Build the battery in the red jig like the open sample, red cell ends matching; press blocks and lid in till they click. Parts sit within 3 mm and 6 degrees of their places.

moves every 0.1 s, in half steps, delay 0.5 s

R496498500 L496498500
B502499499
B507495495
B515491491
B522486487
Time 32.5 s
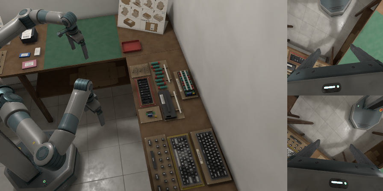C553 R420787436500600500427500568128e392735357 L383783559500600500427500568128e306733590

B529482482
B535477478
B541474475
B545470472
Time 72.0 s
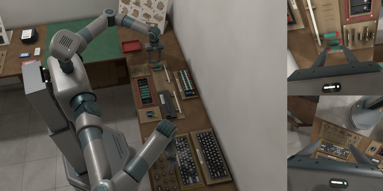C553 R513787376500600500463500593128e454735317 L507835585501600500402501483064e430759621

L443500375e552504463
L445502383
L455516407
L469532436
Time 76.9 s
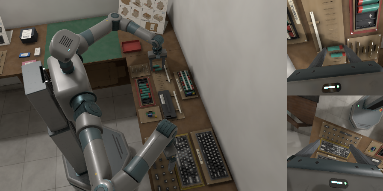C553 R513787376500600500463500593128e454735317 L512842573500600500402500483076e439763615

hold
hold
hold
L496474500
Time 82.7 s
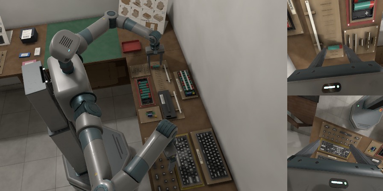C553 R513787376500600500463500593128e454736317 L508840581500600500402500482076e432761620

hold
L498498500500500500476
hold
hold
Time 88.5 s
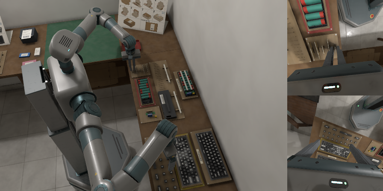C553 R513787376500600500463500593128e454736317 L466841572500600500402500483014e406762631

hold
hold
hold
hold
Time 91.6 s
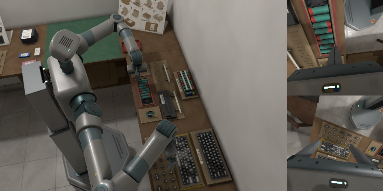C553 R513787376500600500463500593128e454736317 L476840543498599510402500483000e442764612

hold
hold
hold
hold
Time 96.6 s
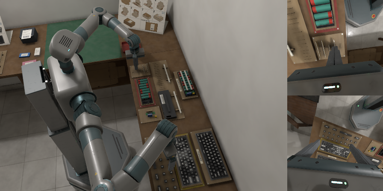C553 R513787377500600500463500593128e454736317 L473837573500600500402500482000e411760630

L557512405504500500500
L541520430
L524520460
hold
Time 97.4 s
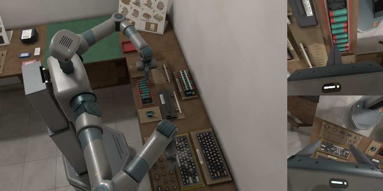C553 R513787376500600500463500593128e454735317 L493835542499600505402500482000e445760610

L498502500
L496508500
L496514500
L498516500
L498514500
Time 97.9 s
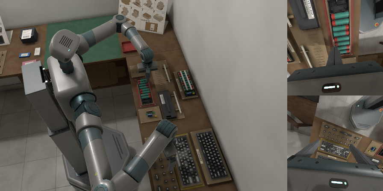C553 R513787376500600500463500593128e454735317 L494837540499600505402500483000e448762608

L498510498
L498506498498500500500
L498504500494500498500
L498504502490500498500
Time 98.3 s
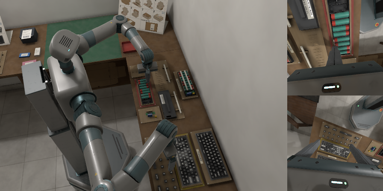C553 R513787376500600500463500593128e454735317 L494838540499600505402500483000e448762608

hold
L496502502494500498500
hold
hold
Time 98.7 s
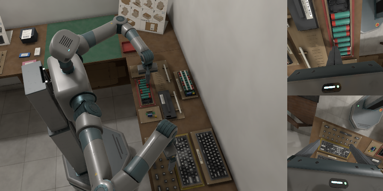C553 R513787376500600500463500593128e454735317 L494840540499600505402500483000e448764607

hold
L498498502500500500514
hold
hold
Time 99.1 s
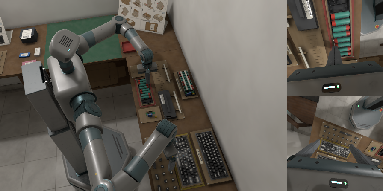C553 R513787376500600500463500593128e454735317 L494841540500600500402500483000e446765609

L498498500
hold
hold
L496476508
L492458522
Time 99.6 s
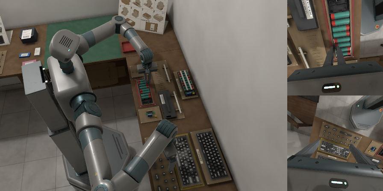C553 R513787376500600500463500593128e454735317 L494841540500600500402500483014e445765610

L487456556
L477472588
L471488612e419480561
L469496622
L469498624
L471500618
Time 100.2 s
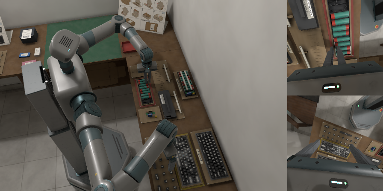C553 R513787376500600500463500593128e454735317 L494838541500600500402500483014e444763610

L475510598
L481520572
L488522542
L494518520
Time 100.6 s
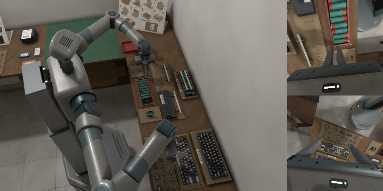C553 R513787377500600500463500593128e454735317 L490835557500600500402500483014e433760619

hold
hold
hold
hold
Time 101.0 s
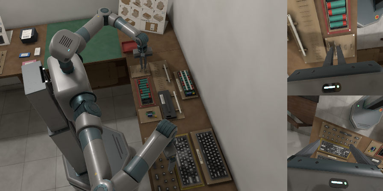C553 R513787376500600500463500593128e454735317 L486836573500600500402500483014e420760626

L498506500
L498512500
L498516502
L498514502
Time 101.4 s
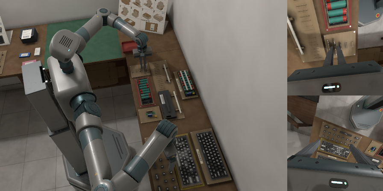C553 R513787376500600500463500593128e454736317 L486839576500600500402500483014e418761627

L498510502
hold
hold
hold
L496500500500500500486
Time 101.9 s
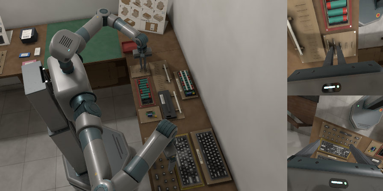C553 R513787376500600500463500593128e454735317 L486840576500600500402500483014e418762627

hold
hold
hold
hold
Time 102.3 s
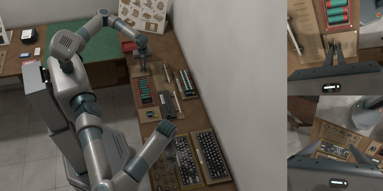C553 R513787376500600500463500593128e454735317 L486842576500600500402500483014e418762627

hold
L498470498
L496446488
L491442452502500500500
L487458414e552478477
L483478382504500500500e574492463
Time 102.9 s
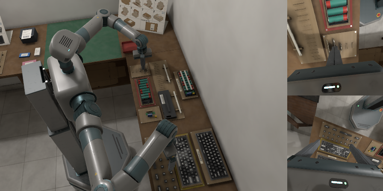C553 R513787376500600500463500593128e454735317 L486842576500600500402500483000e418762627

L480490368504500502500e589496451
L478496362504500502500e595506443
L476500362
L476498362502500500500
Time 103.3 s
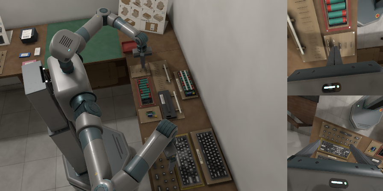C553 R513787377500600500463500593128e454735317 L486836574500600500402500482000e419760627

L476502368504500500500
L481510390
L485520420
L489518454
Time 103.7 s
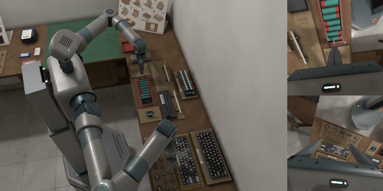C553 R513787376500600500463500593128e454735317 L483833554500600503402500483000e432759620

L494512478
hold
hold
hold
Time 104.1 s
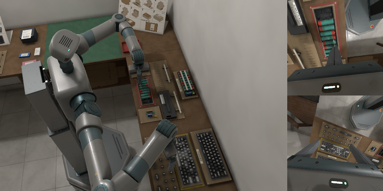C553 R513787376500600500463500593128e454735317 L480834532500600505402501482000e448761607

hold
hold
L498506502
L498512502
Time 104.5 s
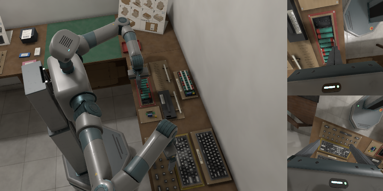C553 R513787376500600500463500593128e454735317 L479836527499600505402500483000e452764603

L498516502
L498514500
L498512498
hold
L498506498496500500500
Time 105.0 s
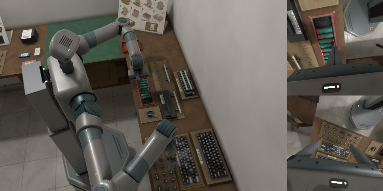C553 R513787376500600500463500593128e454735317 L479837526500600505402500483000e452764603

L498504500492500498500
L498504502490500498500
hold
L498500502
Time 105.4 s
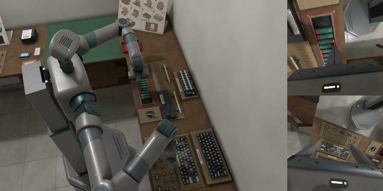C553 R513787376500600500463500593128e454735317 L479839526499600505402500483000e452766603

hold
hold
L498498502500500500514
hold
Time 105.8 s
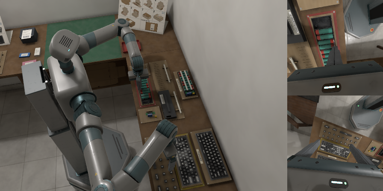C553 R513787376500600500463500593128e454735317 L479840526500600501402500483000e450767604

hold
hold
hold
hold
L500476512
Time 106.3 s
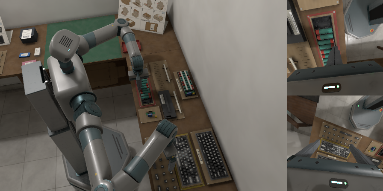C553 R513787376500600500463500593128e454735317 L479841526500600500402500483001e449767605

L504458528
L515458564
L521474596e443466555
L529488622
L532494634
L534498636
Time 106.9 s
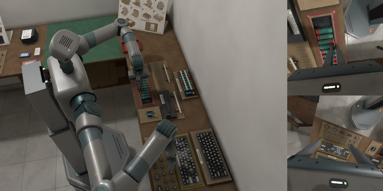C553 R513787376500600500463500593128e454735317 L479840527500600500402500483014e449767606

L534498638
L534498636
L532500632
L525510610500500498500
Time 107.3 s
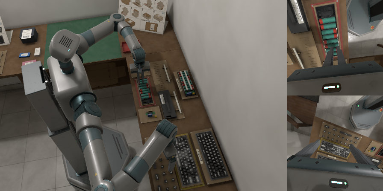C553 R513787376500600500463500593128e454735317 L483835539500600500402500483014e441762613

L519522582
L511524550
L504518524
hold
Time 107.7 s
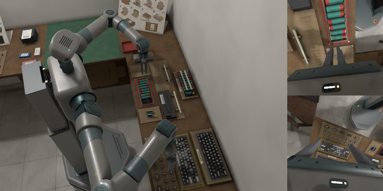C553 R513787376500600500463500593128e454735317 L488835561500600500402500483014e429760622

hold
hold
hold
L498506500
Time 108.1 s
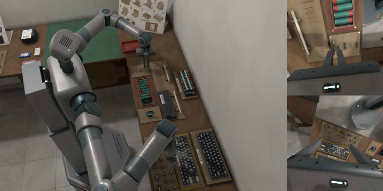C553 R513787376500600500463500593128e454735317 L492837576500600499402500483014e423761625

L498512500
L498516500
L498514502
L498510502
hold
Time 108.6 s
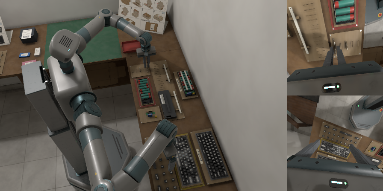C553 R513787376500600500463500593128e454735317 L493839577500600500402500483014e422761625

hold
hold
L498500500500500500486
hold
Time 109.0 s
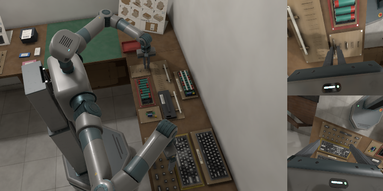C553 R513787376500600500463500593128e454735317 L492841577500600500402500483014e423762625

hold
hold
hold
hold
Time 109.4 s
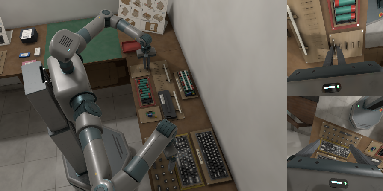C553 R513787376500600500463500593128e454735317 L493842577500600500402500483014e423763625

hold
L498472498
L498448490
L501442456502500500500e530470488
L505456418e554476473
L509476386
L511488372504500502500
L510496366
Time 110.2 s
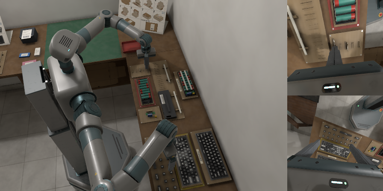C553 R513787376500600500463500593128e454735317 L492841577500600500402500483000e423763625

L508498366
L508500366502500500500
L508500366
L508500366502500500500e591502411
